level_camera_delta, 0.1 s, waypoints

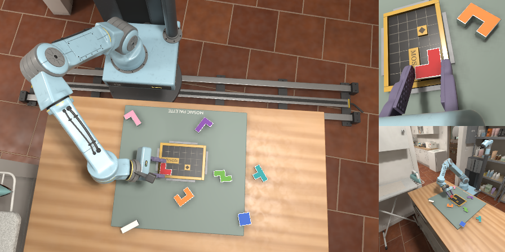R -100 971 56, 79 61 -7, -8 -1 -100, 38. Base. Camera 1028, -1 98 22, 100 1 0

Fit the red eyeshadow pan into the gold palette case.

R500502500500500500489 B500500500
